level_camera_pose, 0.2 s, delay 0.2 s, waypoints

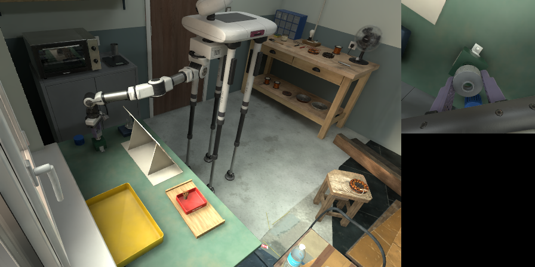R -532 930 1188, 1 100 1, -11 1 -99, 46. Base. Camera 1039, 5 59 80, 100 -9 0
R367732547501600501489501401046 B500500500

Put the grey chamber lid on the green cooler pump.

R367732547501600501489501401035
